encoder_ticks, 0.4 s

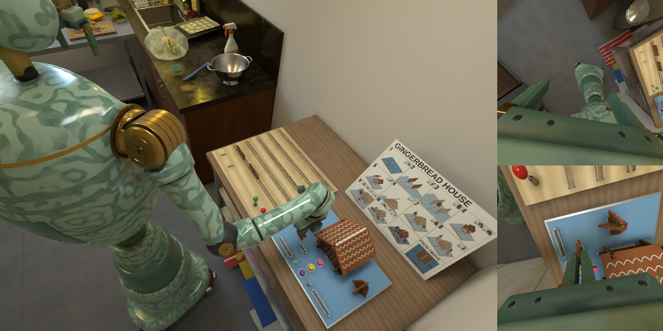R joints -15 26 55 91 74 -127 -48, 155 -622 115, 1 0 -100, 71 -70 0, 6. L joints 136 51 -110 117 158 -112 99, 347 223 520, 0 0 -100, 0 -100 0, 110. Torso joints 532. Base. Camera -287 -529 942, 62 16 -77, 29 -96 3
1881,2347,2668,3082,2891,604,1503,6,3600,2623,793,3379,3850,771,3170,110,532,0,0,2048

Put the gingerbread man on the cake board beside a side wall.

1860,2363,2693,3019,2857,676,1414,7,3600,2623,793,3379,3850,770,3170,110,533,0,0,2048
